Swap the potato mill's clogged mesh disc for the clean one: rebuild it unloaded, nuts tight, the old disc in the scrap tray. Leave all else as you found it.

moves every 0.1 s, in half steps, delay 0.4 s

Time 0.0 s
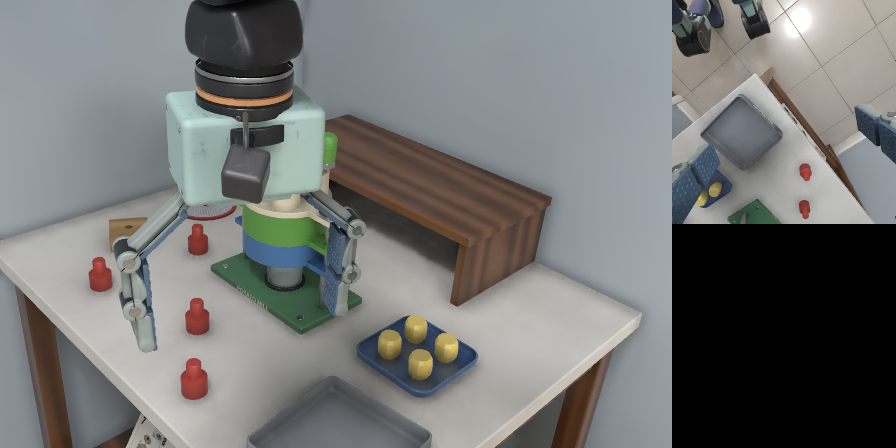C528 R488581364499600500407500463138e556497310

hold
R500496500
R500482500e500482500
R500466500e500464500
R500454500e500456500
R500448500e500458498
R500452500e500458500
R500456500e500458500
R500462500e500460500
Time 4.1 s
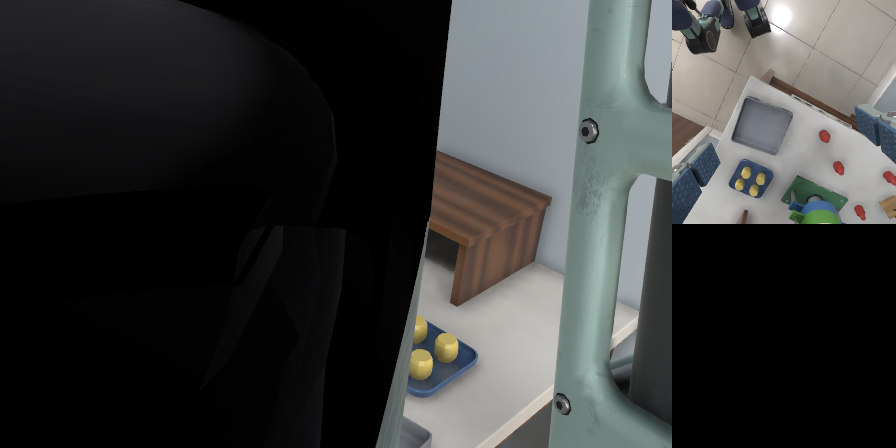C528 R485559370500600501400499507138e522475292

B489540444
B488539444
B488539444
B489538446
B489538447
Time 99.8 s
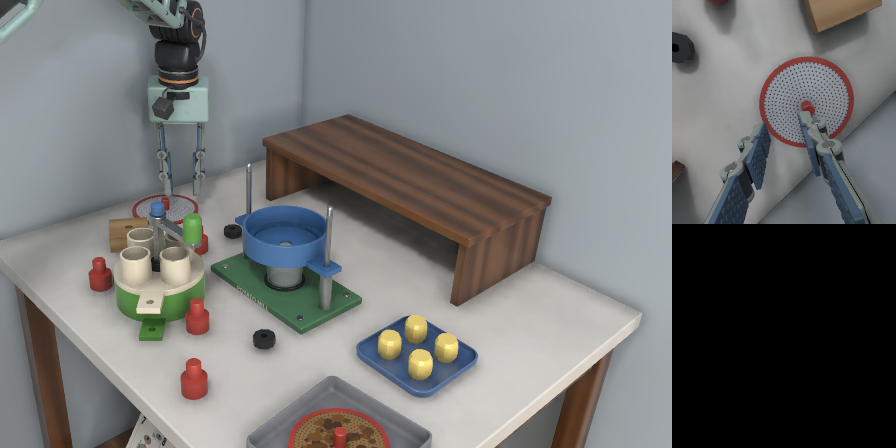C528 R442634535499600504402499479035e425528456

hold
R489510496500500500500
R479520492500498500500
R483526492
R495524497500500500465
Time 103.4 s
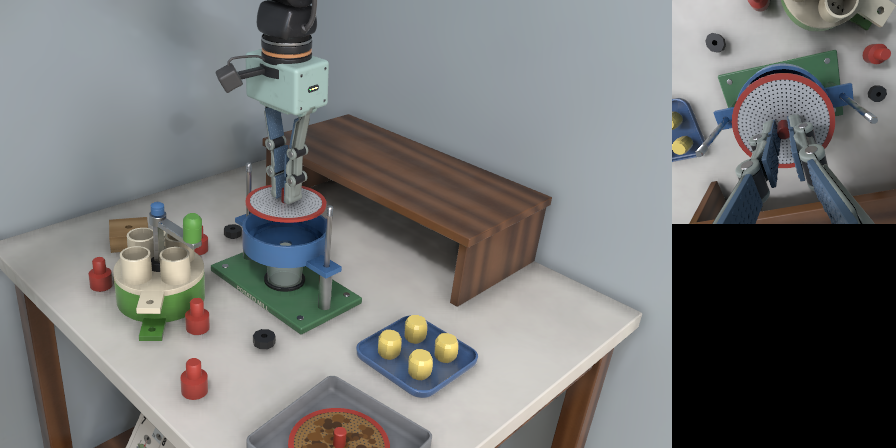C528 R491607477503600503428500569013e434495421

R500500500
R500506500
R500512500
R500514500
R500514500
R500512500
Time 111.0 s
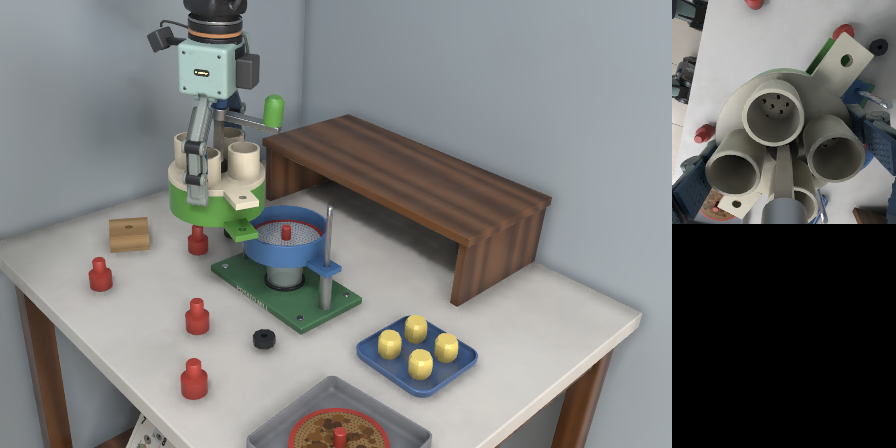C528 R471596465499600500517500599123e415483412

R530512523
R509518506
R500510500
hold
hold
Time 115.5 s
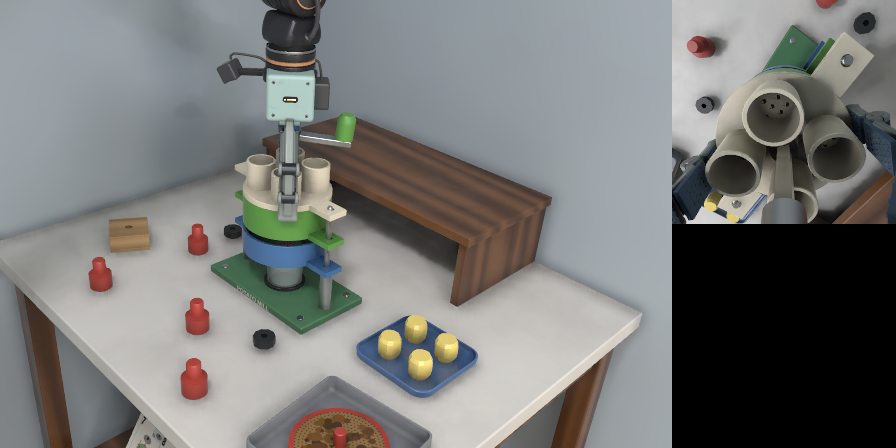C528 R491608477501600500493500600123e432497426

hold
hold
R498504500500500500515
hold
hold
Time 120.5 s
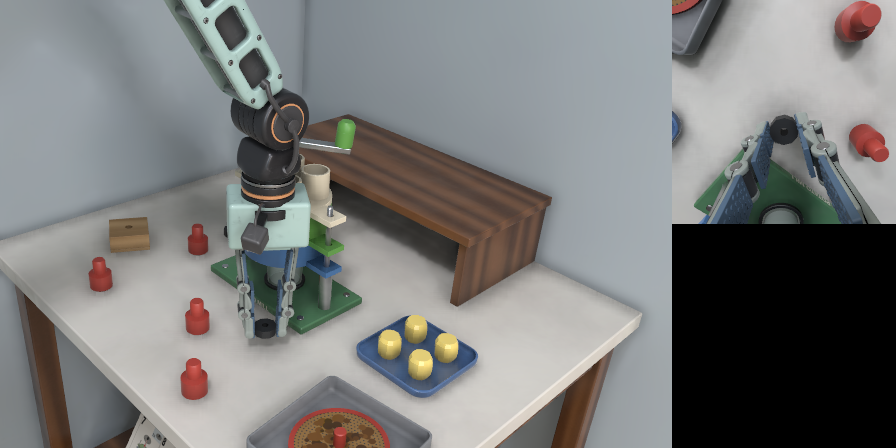C528 R487632442500600501405500469028e443494404

R541414539502390502500
R547422547502388500500
R552432554502388500500
R552454554500396500500
R549476549500410500500
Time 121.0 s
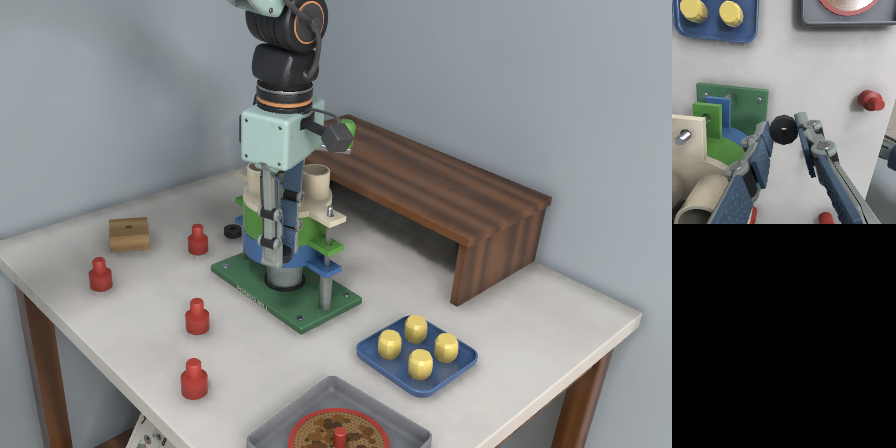C528 R492608447500600500467500406028e440489395

R528506531502446500500
R510526510
R500522502500496498500
hold
hold
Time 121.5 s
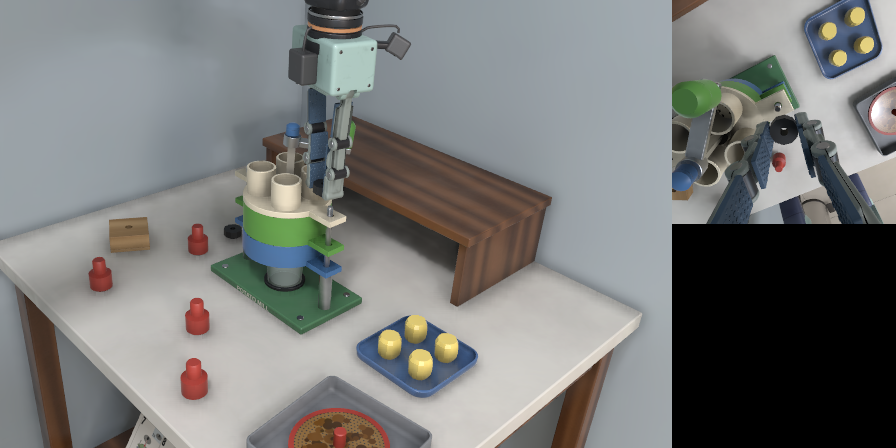C528 R506592461499600500564500423028e453499396

hold
R500506500
R500514500500502500500
R500516500
R500514500
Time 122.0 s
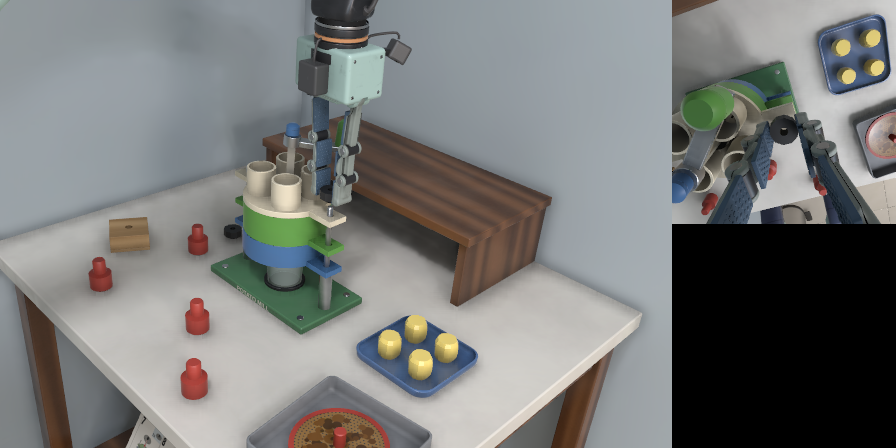C528 R506596461500600500567500425028e453500396

R500512500
R500512500
R500510500
R500504500
hold
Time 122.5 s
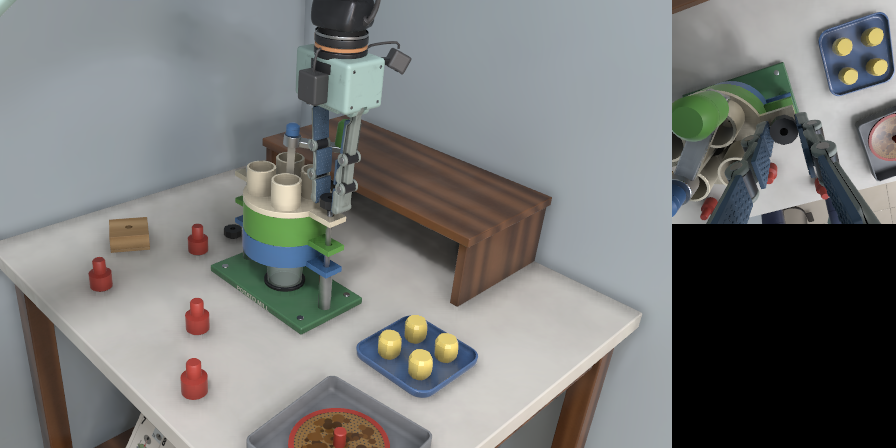C528 R506599461500600500566500425028e454500397

hold
R500504500500548500500
R500504500500596500500
R500504500500616500500
R500504500500616500500
R500504500500616500500
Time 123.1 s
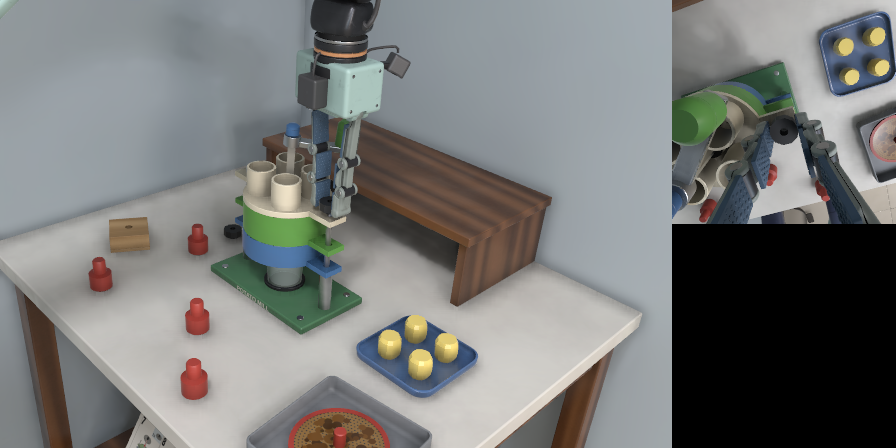C528 R506600461500600500563500422028e454501397

R500504500500618500500
R500504500498618500500
R500504500498618500500
R500504500500616500500
R500504500500616500500
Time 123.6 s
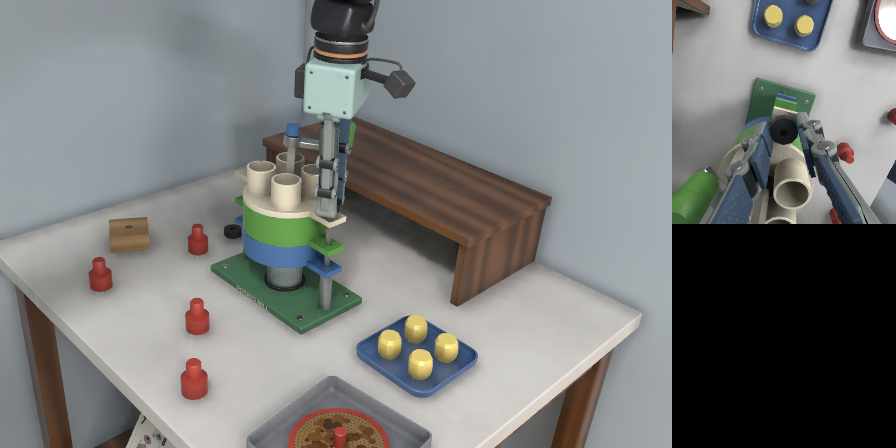C528 R506600461500600501463500407028e449498402

R500504500498616502500
R500504500498616502500
R500504500498618500500
R500504500498618500500
R500504500500618502500
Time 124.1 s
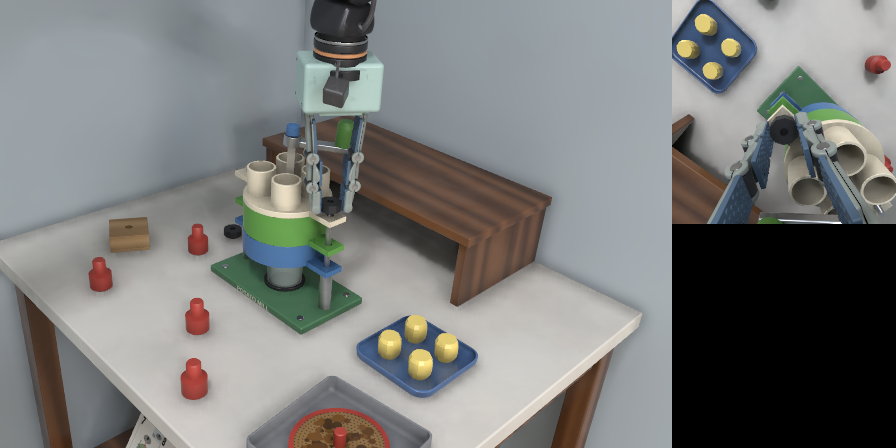C528 R506600461500600501401500489028e444496408

R500504500500616500500
R500504500498618500500
R502504500498618502500
R502504500498616502500
R502504500498616500500
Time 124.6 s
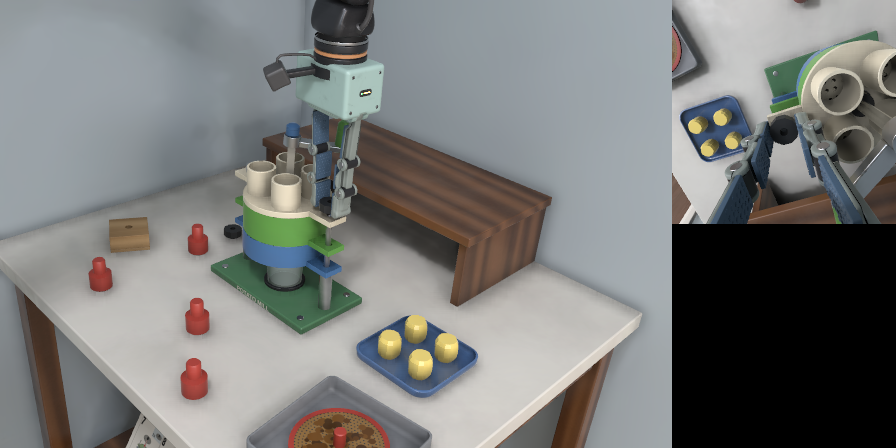C528 R506600461500600501444499583028e440496414

R500504500498614500500
R502504500498616500500
R502504500498616500500
R502504500498618500500
R502504500498618500500
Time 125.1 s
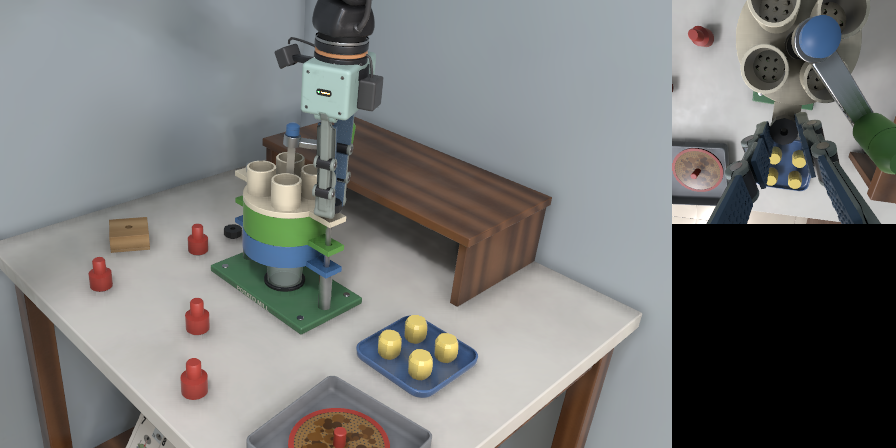C528 R506600461500600501556499583028e435497422

R502504500498616502500
R502504500498618502500
R502504500498616502500
R502504500498618500500
R502504500498610500500
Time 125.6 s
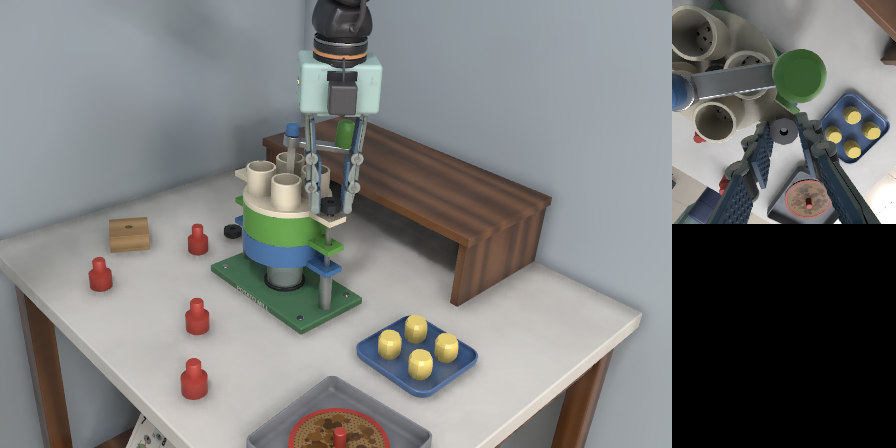C528 R506600461500600501600500501028e432498427

R502502500500568500500
hold
R502502500500506500500
hold
hold
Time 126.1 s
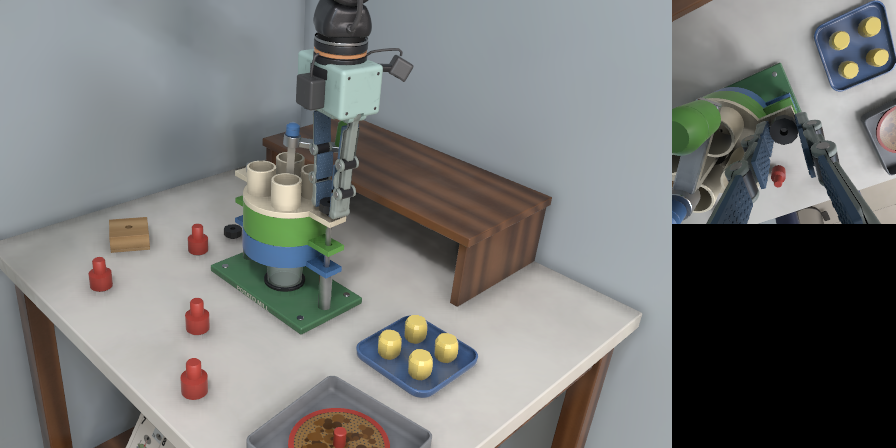C528 R506600461500600501551501414028e427501434

R502502500500500500512
hold
hold
hold
R500500500500492500500
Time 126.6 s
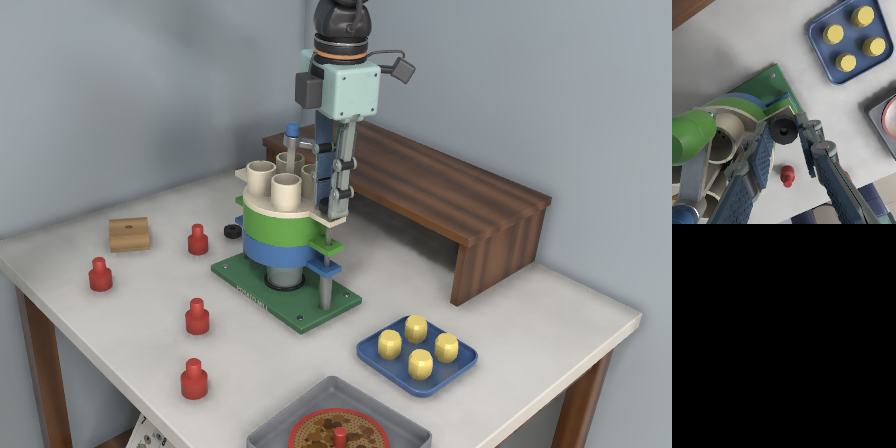C528 R506600461500600501549501413028e427501435

R500500500500452500500
R500500500500408500500
R500500500500390500500
R500500500500386500500
R500500500500384500500
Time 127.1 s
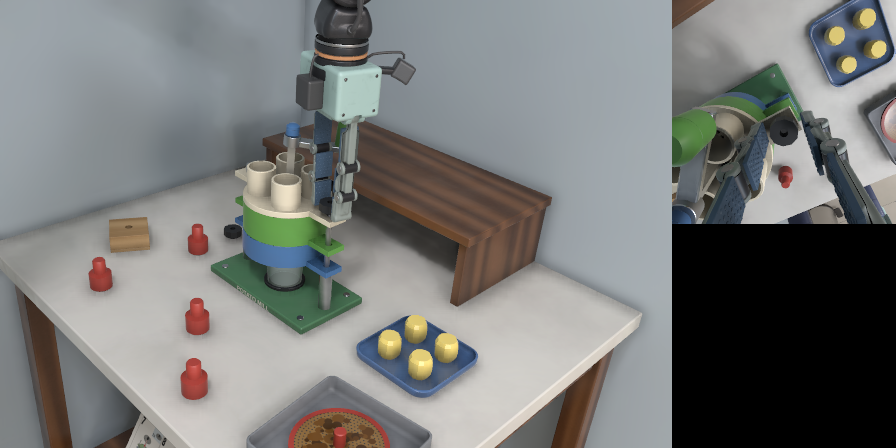C528 R506601461500600500555500417040e427502435

R500498500500384500500
R500500500502384502500
R500500500502384502500
R500500500502384500500
R498500500500386500500
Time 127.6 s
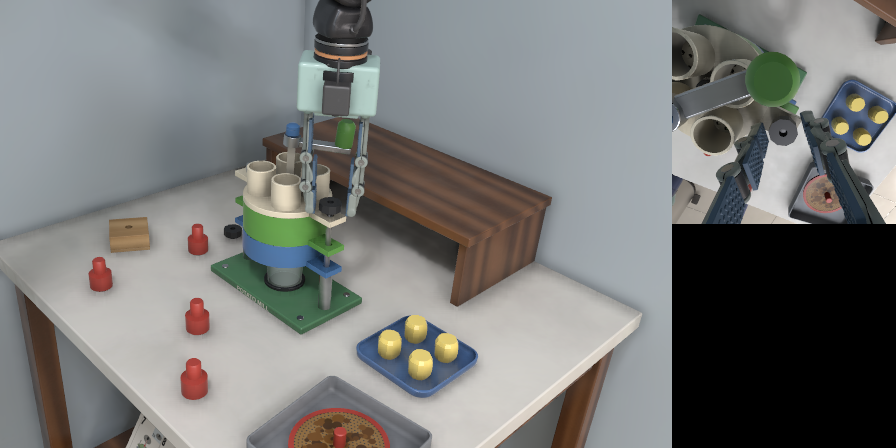C528 R506601461500600500600500504040e431499428

R500500500500384500500
R502500500502384500500
R500500500502386500500
R498500500500386500500
R500500500500386500500
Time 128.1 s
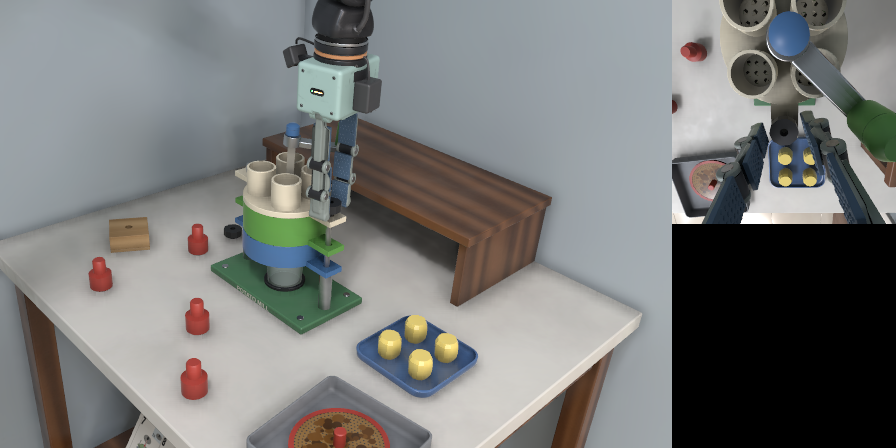C528 R506601461500600500542500591040e435497422

R500500500500386500500
R500500500502386502500
R500500500502384502500
R500500498500384500500
R500500500500384500500
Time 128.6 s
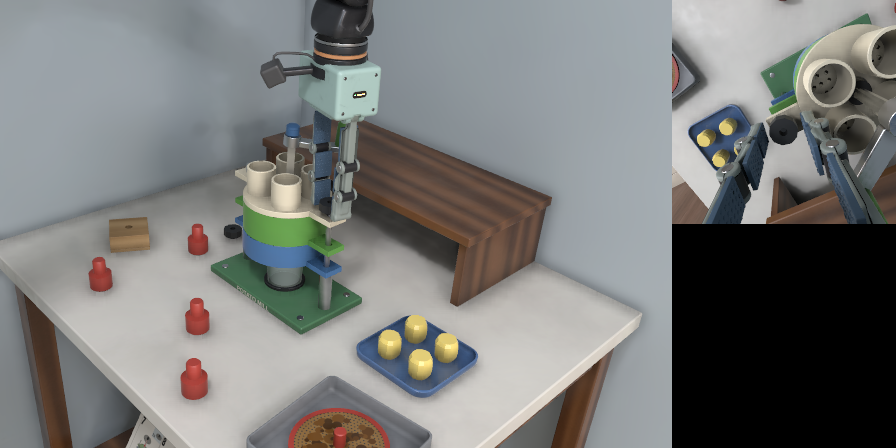C528 R506601461500600500432500573040e440496414

R500500500502386500500
R500500500502386500500
R498500500500384500500
R500500500500386500500
R502500500502386500500
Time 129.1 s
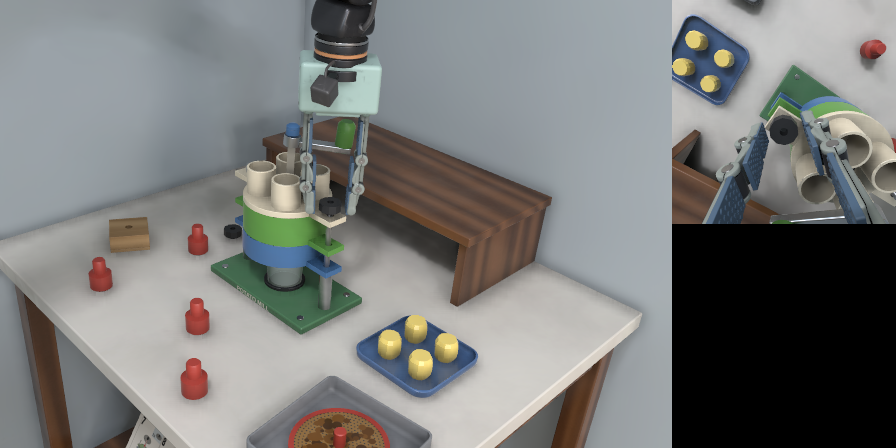C528 R506601461500600500401500485040e444497410

R500500500502386500500
R498500500500386500500
R500500500500384500500
R500500500502384500500
R500500500502392500475
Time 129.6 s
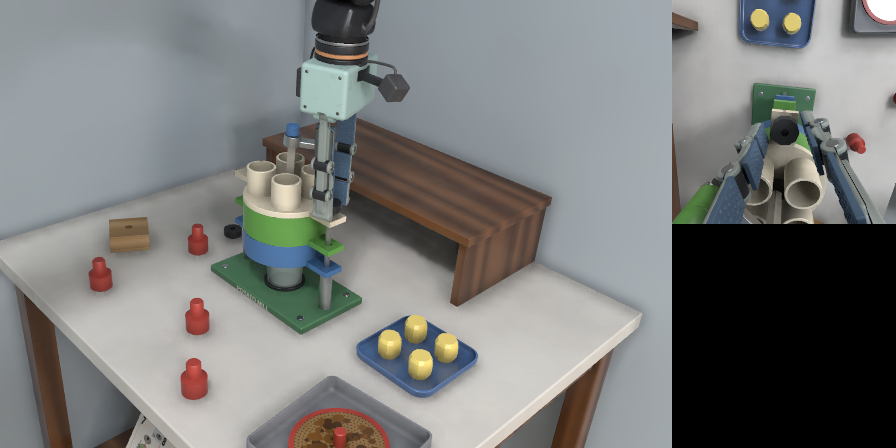C528 R506600461500600500467500406040e449498403

R500500500500434500500
hold
R500500500500498500500
hold
hold
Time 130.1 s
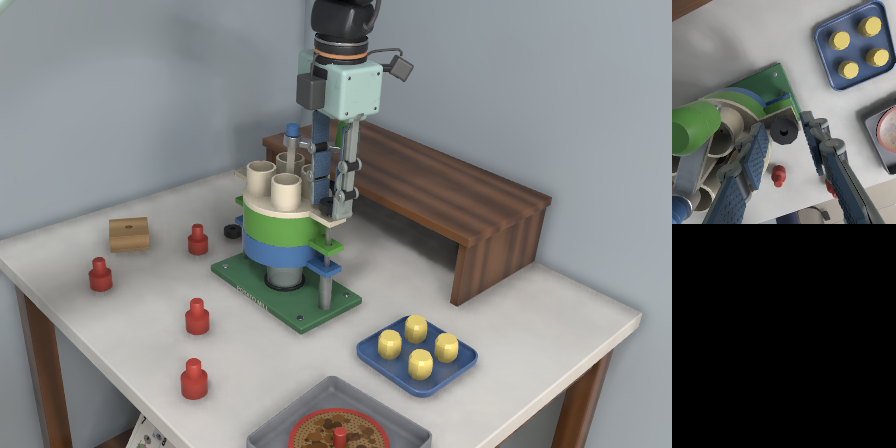C528 R506600461500600500563500422035e454500397

hold
hold
R500500500500548500500
R500500500500596500500
R500500500500614500500
R500500500500614500500
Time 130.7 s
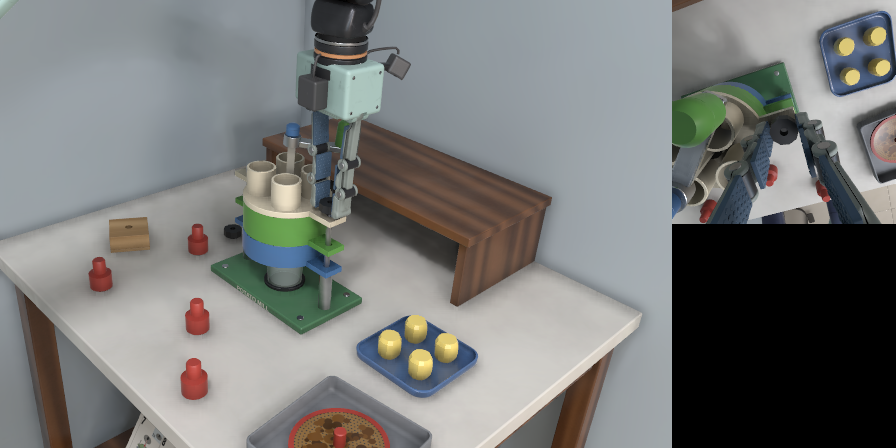C528 R506600461500600500566500425029e454501397

R500500500498616500500
R500500500498616500500
R500500500500616500500
R500500500498616500500
R500500500498616502500
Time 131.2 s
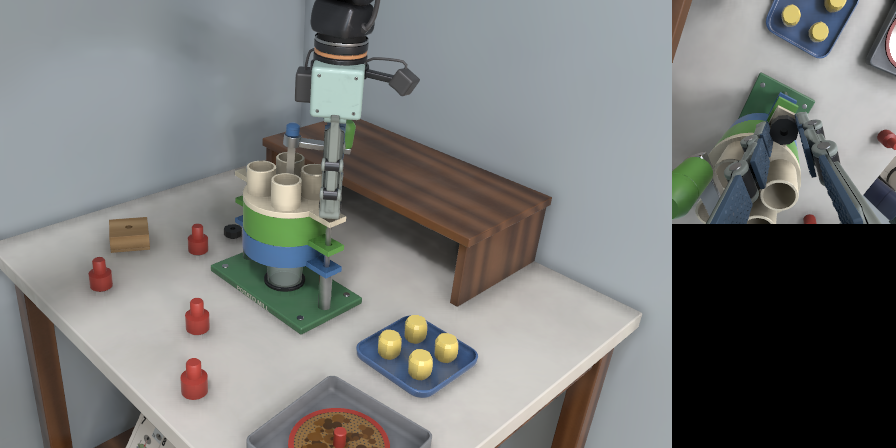C528 R506600461500600500473500404029e449498403

R500500500498616500500
R500500500498616500500
R500500500498616502500
R500500500500618502500
R502500500500616500500
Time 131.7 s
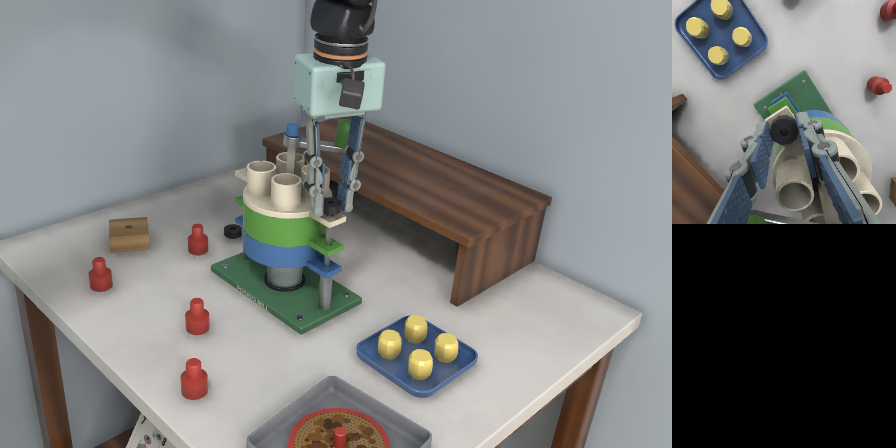C528 R506600461500600501405500468029e445497407

R502500500500616500500
R502500500500616500500
R502500500500614500500
R502500500500614500500
R502500500498614500500
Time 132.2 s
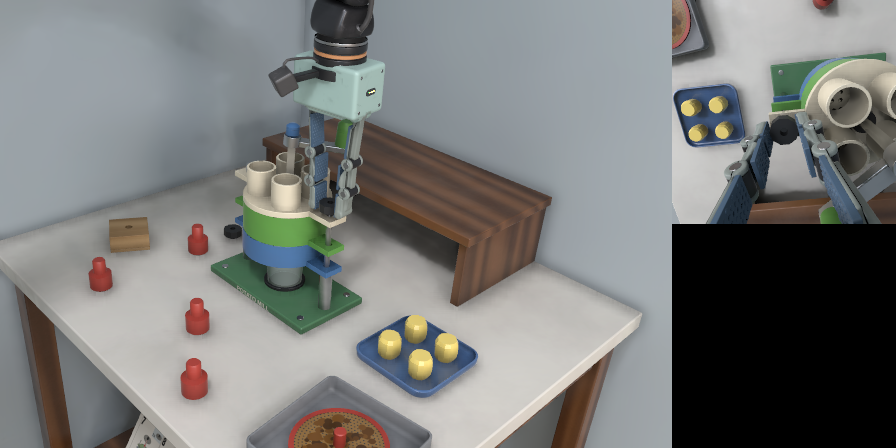C528 R506601461500600500428500569029e441496413

R502500500498618500500
R502500500500614500500
R502500500498614500500
R502500500498614500500
R502500500498614500500
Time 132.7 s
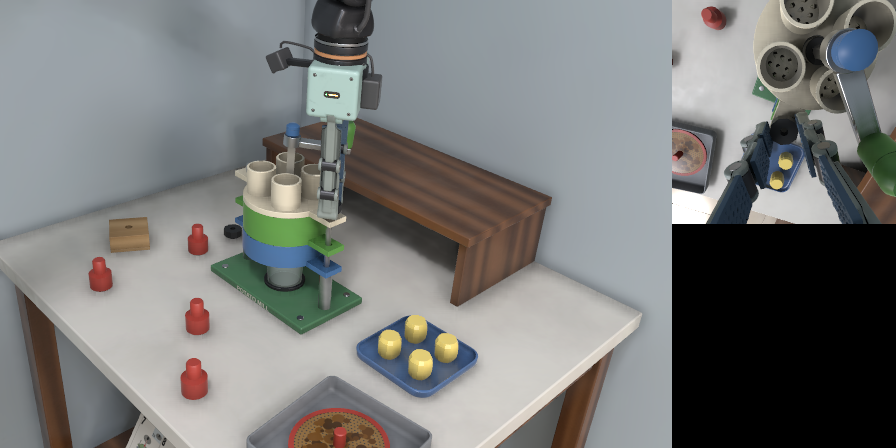C528 R506601461500600500527500596029e437496420

R502500500498616500500
R502500500498616500500
R502500500498616500500
R502500500498614500500
R502500500500614500500
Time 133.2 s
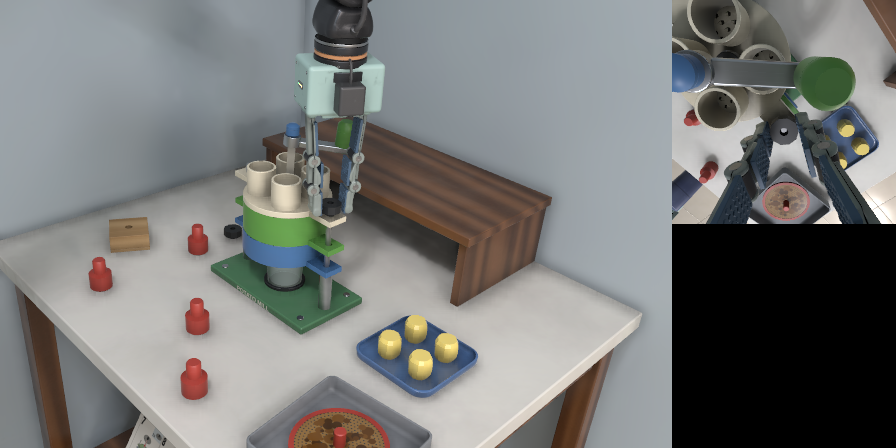C528 R506601461500600501598500522029e432498426

R502500500500608500500
R502500500500566500500
R502500500500524500500
hold
hold
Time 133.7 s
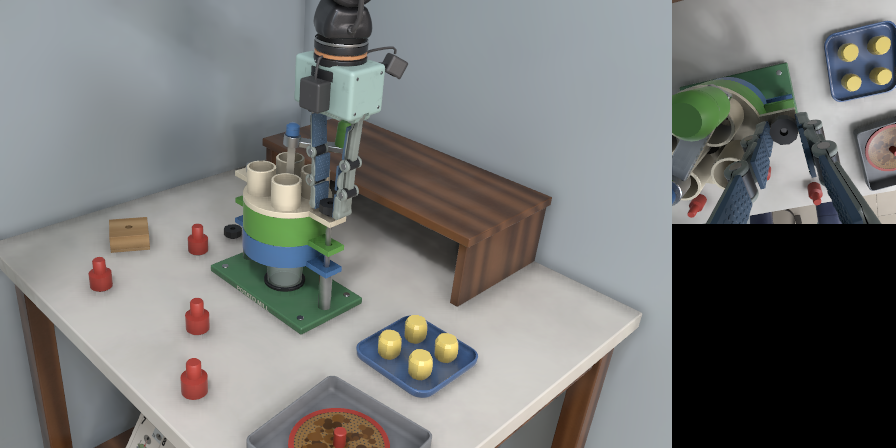C528 R506601461500600501565500424029e428501433

R502500500500498500511
hold
hold
hold
R498502500500492500500
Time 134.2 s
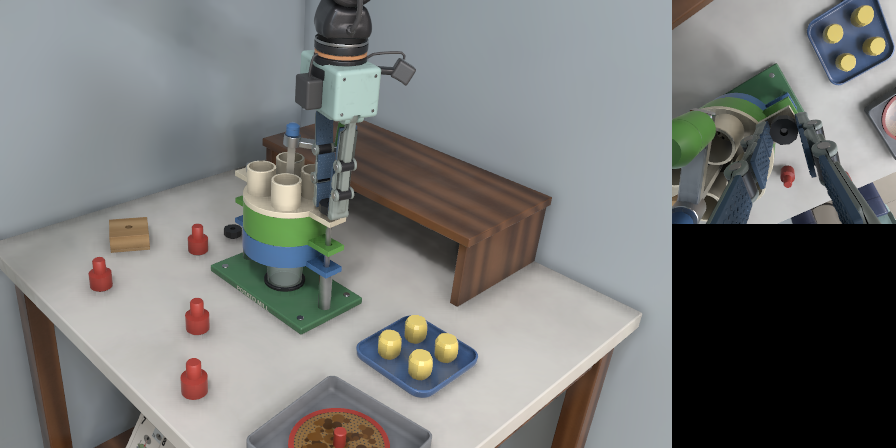C528 R506601461500600500549500413029e427502435

R498500500500452500500
R500500500500410500500
R502500500500390500500
R500500500500384500500
R498500500502384500500
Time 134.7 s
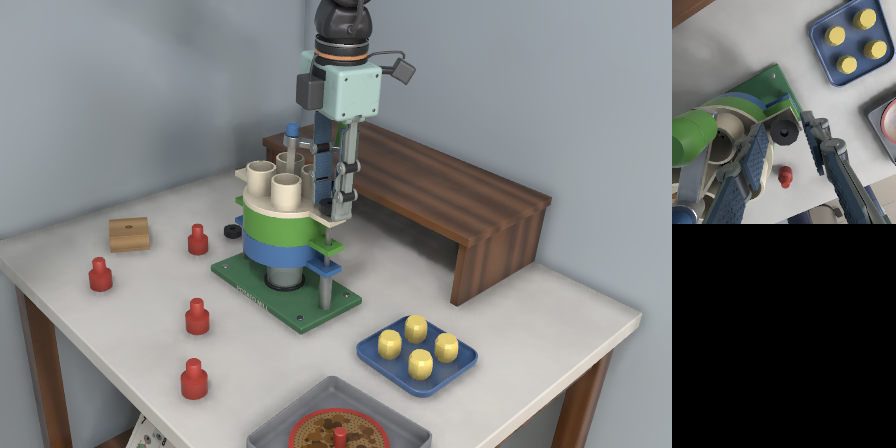C528 R506601461500600500555500416040e427502435

R500500500502386500500
R500500498500384500500
R500500500500384500500
R500498500500384502500
R500500500500386502500
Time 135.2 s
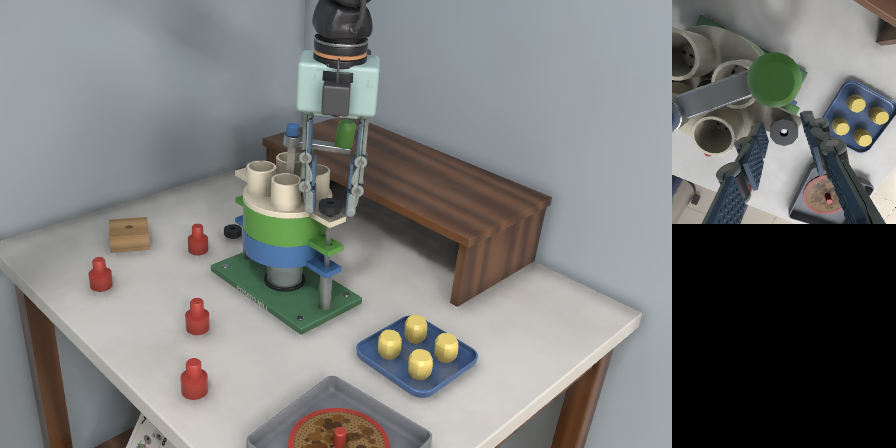C528 R506601461500600501600500504040e431499428

R500500500502384500500
R500500500502386500500
R500500500502386500500
R500500500500386500500
R500500500500386500500
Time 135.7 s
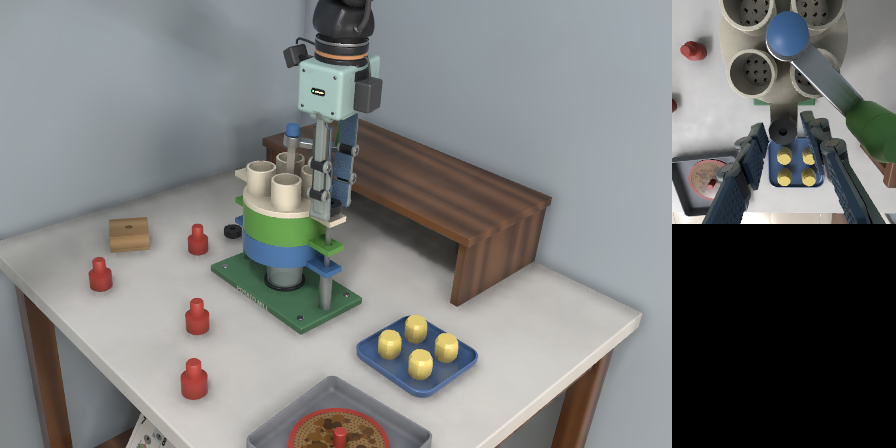C528 R506601461500600500532500595040e436497421

R500500500500386500500
R500500500502384502500
R500500500502386502500
R500500500500386500500
R500500500500384498500
